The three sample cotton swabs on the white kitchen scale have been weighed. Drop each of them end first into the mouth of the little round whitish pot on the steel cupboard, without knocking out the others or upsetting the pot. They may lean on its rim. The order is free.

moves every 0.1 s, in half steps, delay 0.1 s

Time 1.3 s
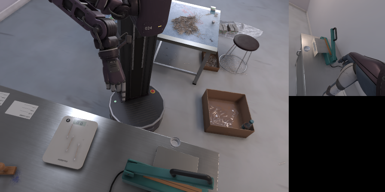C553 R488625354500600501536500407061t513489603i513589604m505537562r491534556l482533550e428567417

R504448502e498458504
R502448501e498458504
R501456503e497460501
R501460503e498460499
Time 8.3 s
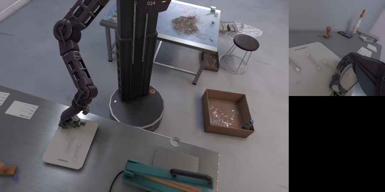C553 R432695346506592461401500486010t515523590i515556591m505537563r491533556l482533550e430622421

R502500501t500505500i501495500
R502498501
Ri500495500
Ri500495500
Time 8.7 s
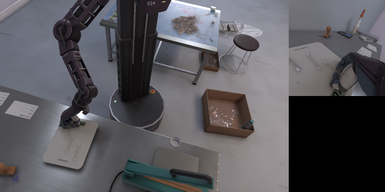C553 R432695346506592461401500486004t515527590i515551592m505537563r491533556l482533550e430621421

Ri500495500
Rt500496500i501495500
Ri501495500
Rt500500499i500499500
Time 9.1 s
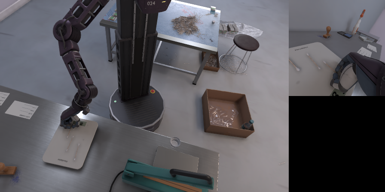C553 R432695346506592461401500486003t515525590i516545592m505537562r491533556l482533550e430621421

Rt500504499i500499498m500500498r500500498l501500498
Rt500504500i500498499m499500500r500500499l501500500
Rt499505501
Rt500504501i500498501m500500501r500500501l500500501
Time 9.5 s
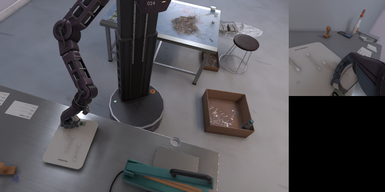C553 R432695346506592461401500486000t515529590i516543591m505536562r492533555l482533550e430621421

Rt500505500
Rt500502500i500500501
Rt500501498i500498498m500500499r500500499l500500499
Rt500501499i501497498m500500498r500500498l500500498
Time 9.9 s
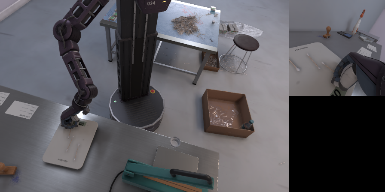C553 R432695346506592461401500486000t515532590i516543592m505536562r492533555l482533550e430621421

Rt500502499m500500497r500500497
Rl500500498
Rm500500498r500501498
Rm500500498l500501498
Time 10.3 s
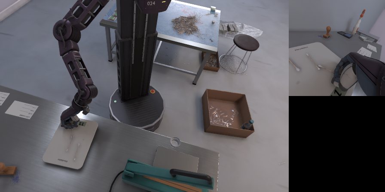C553 R432695346506592461401500486000t515532590i517543592m505537559r492533553l482533548e430621421

Rr500501499
hold
hold
R502494501502494501500
R502488501504486500500
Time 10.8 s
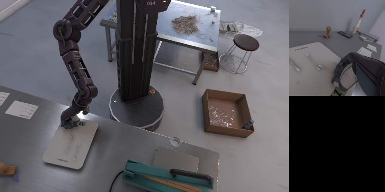C553 R432695346506592461401500485000t515532590i517543592m505537558r492534552l482534546e430621421

R505482502508476501500
R510478502510468502500
R517476501511464505500
R523476502511464505500
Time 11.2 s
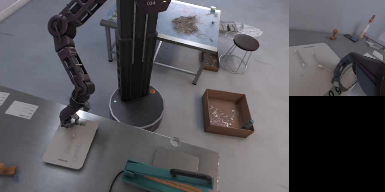C553 R434691347512595470407500463000t515532590i517543592m505537558r492534552l482534546e425616421

R530478501511462505500
R538480499511462505500
R542480499512464508500
R547480499509464509500
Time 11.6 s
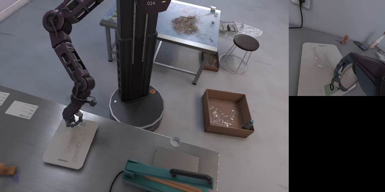C553 R442686347514597482420500439000t515532590i517543592m505537558r492534552l482534546e423611420

R552480497509462509500
R556482497509462509500
R562484495508462510500
R566484495507462510500
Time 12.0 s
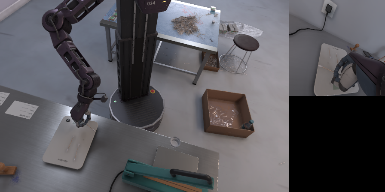C553 R453683346511599492440500420000t515532590i517543592m505537558r492534552l482534546e424611418

R570484494507462510500e519502478
R573486493506464511500e522504475
R577486491506462511500
R579488490504462511500
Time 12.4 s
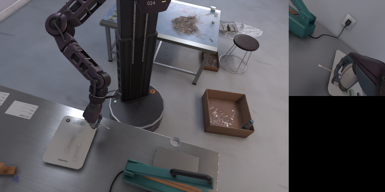C553 R468680345504600499465500406000t515532590i517543592m505537558r492534552l482534546e429612413

R579488490503464512500t501503499r500500499
R580488488501464512500
R583488487501462512500
R585490488501462512500
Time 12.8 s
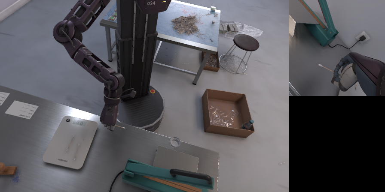C553 R485677342495600500492500400000t515532590i517543592m505537558r492534551l482534546e437616407

R584492485499462513500
R584492483499462513500
R584492483499464513500
R584492483497464512500e556498468
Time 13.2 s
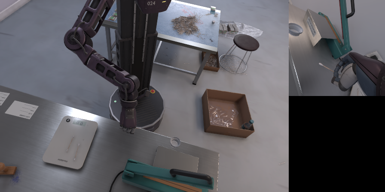C553 R503676338486599498520500402000t515532590i517543592m505537558r492534551l482534546e449618400

R583494482494462513500
R581494482494462513500
R576496482495462511500
R574496481493462510500
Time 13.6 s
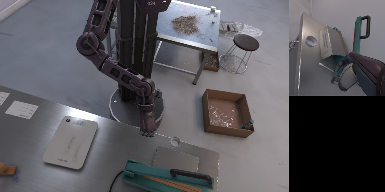C553 R520675333479597489547500412000t515532590i517543592m505537558r492534551l482534546e462617394

R570498481493462510500
R567500482491464509500
R563500482491464509500
R556500483491462509500
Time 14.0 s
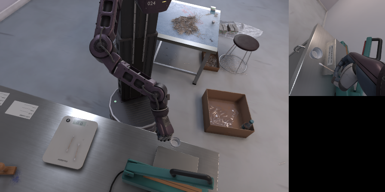C553 R534675328476595478569500428000t515532590i517543592m505537558r492534551l482534546e474616391

R550504485490462507500
R544506485489462506500
R537506486489464506500
R530508487489466506500
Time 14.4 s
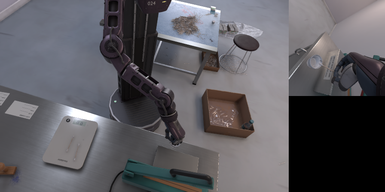C553 R543676324479592466585500447000t515532590i517543592m505537558r492534551l482534546e480615390

R522510490492476503500
R514508493497488503500
hold
R502500501
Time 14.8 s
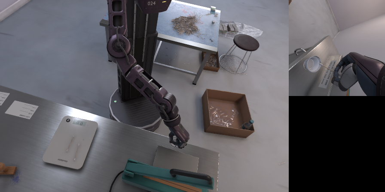C553 R547678322482590459592501460000t515532590i517543592m505537558r492534551l482534546e487614389

hold
R501500503
hold
R502504505498500499500
R503510508
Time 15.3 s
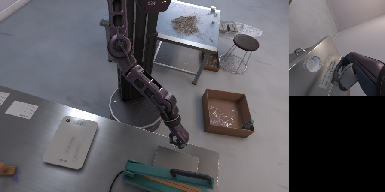C553 R547678322482590459592500460000t515532590i517543592m505537558r492534551l482534546e487614389

R503522512500498500500
R505532513
R506534511
R504530511
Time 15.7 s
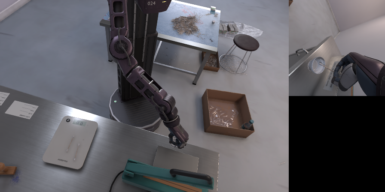C553 R547684324483590459592500461000t515532590i517543592m505537558r492534551l482534546e490617391

R501520507498500499500
R501512503
hold
R501500503
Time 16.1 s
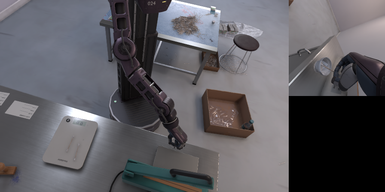C553 R548688324483589459592499461000t515532590i517543592m505537558r492534551l482534546e492618393

hold
hold
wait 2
R500498504
hold
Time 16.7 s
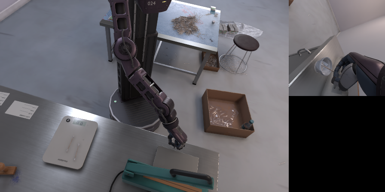C553 R548688324483589458592499461000t515532590i517543592m505537558r492534551l482534546e491619393

hold
hold
Rt501502499i500498499
Rt500501500i500499500
Rt500499500i500501500
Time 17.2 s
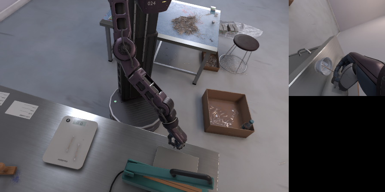C553 R548688325483589458592499461000t515532590i516543592m505537558r492534551l482534546e491619393

Rt500497500i500503500
Rt500494500i500506500
Rt500493500i499510500m500500502r500500502l500500501
Rt500495500m500500503r500499503l501499502
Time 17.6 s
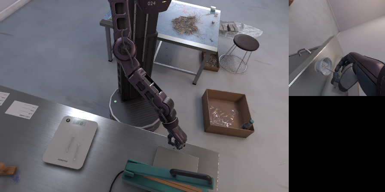C553 R548688325483589458592499461001t515529590i516547592m505537558r492534551l482534546e491619393

Ri499505500m500500504r500499504l501499502
Ri499502500r500500502l501499502
Rr500500502
R501498503500502500500m500500501l500500501
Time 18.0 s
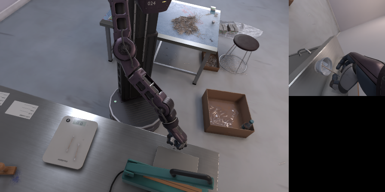C553 R548688325483589458592499461008t515525590i515554592m505536562r492534555l482533549e491619393

R499490502503508499500l500500501
R498480504505516498500
R491470505508526497500e480490491
R484464506510534493500
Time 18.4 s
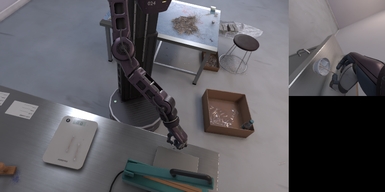C553 R547686325481591463588500453008t515525590i515554592m505536562r492533555l482533550e490618392

R474466508510536493500
R467470509510538493500
R460474511510538492500
R455478513509536491500
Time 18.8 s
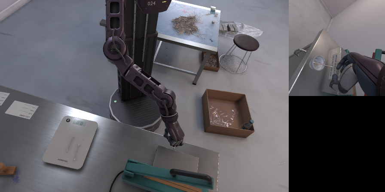C553 R539678327477595477570500428008t515525590i515554592m505536562r492534556l482533550e481617391

R448482514507536490500
R441484513507538490500
R437486513507538490500
R434490514507536490500
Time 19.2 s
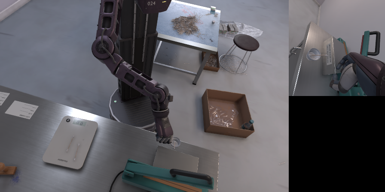C553 R527675330480597488547499412008t515525590i515554592m505536562r492534556l482533550e470619393

R431494513507536490500
R426496513505536489500e443496514
R424498514503538488500
R422498513503538488500
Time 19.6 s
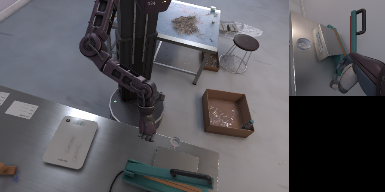C553 R511674332486599496522500402008t515525590i515554592m505536562r492534556l482533550e458618396

R421500510503536488500
R421502510501536487500
R419506510500538489500
R418506507499538488500
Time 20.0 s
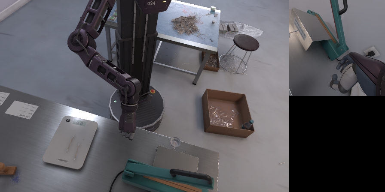C553 R494675334495600500494500400008t515525590i515554592m505536562r492534556l482533550e447618402

R421506506499536488500
R421506506499536488500
R421508504496538489500
R426510504496538489500e467488520
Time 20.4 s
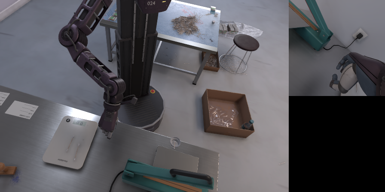C553 R477677335504600499467500406008t515525590i515554592m505536562r492534556l482533550e438617407

R426512504494538489500
R429510501494536489500
R432512500493536490500
R435512499493536490500
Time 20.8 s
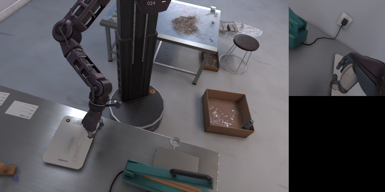C553 R462680335512599493442501418008t515525590i515554592m505536562r492534556l482533550e433616411

R439514499493536492500
R442514498491538491500
R449514497490538493500
R453514497490538493500
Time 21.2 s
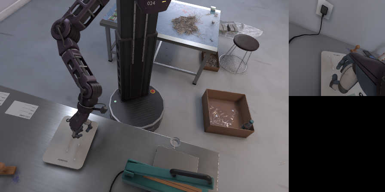C553 R449683334515597483422501437008t515525590i515554592m505536562r492534556l482533550e431617414

R458516496490538493500
R462516496489538495500
R469518497488536497500
R473518497488536497500e520514494
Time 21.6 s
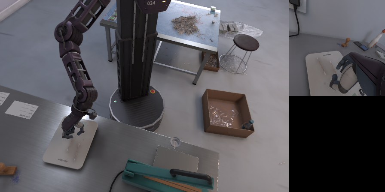C553 R440686332512595471408500461008t515525590i515554592m505536562r492534556l482533550e434621414

R479518497488536497500
R486516498488534497500
R493516501492524499500
R497514501496512500500
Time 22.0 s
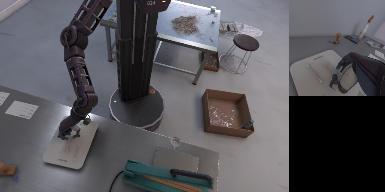C553 R436690332507592462401500483008t515525590i515554592m505536562r492534556l482533550e439624413

hold
R502502501500502500500
hold
hold
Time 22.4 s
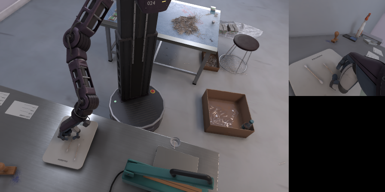C553 R436692331506592461401500486008t515525590i515554592m505536562r492534556l482533550e441625412

R499504502
R500510500
R502512501
R504512502499498502500
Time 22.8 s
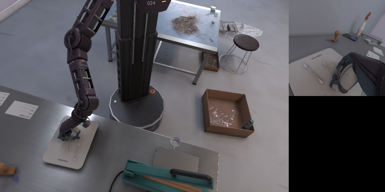C553 R436694331506592462401500486008t515525590i515554592m505536562r492534556l482533550e442626412

R502508501
hold
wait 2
Rt500505500i501495500
hold
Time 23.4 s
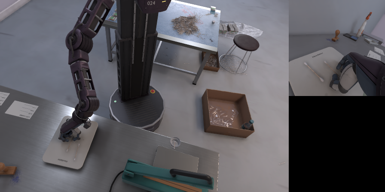C553 R436695331506592461401500485008t515525590i515554592m505536562r492534556l482533550e443626412

Ri500495500
Ri500495500
Rt499502500i500495500
Rt500502500i501495500
